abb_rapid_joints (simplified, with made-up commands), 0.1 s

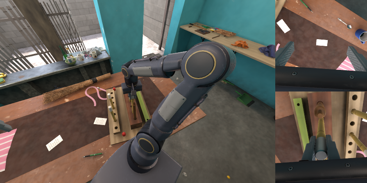R joints -6 -5 -19 122 -24 61 32, 301 -329 311, -1 0 -100, 56 83 0, 19. L joints -20 10 3 78 -19 99 21, 406 185 517, 0 0 -100, 0 100 0, 110. Torso joints 581. Base. Head -49 50. Camera 22 -58 831, 42 -48 -77, -76 -66 0
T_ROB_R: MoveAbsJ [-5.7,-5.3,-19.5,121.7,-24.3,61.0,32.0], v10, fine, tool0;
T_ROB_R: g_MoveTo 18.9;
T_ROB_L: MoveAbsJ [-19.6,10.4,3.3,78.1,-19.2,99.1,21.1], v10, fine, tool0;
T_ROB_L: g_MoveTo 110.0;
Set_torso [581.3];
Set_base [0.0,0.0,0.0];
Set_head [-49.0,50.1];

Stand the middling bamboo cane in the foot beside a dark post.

T_ROB_R: MoveAbsJ [-4.5,-2.4,-20.7,124.4,-24.9,55.0,31.9], v150, fine, tool0;
T_ROB_R: g_MoveTo 0.3;
Set_base [0.1,0.1,0.0];
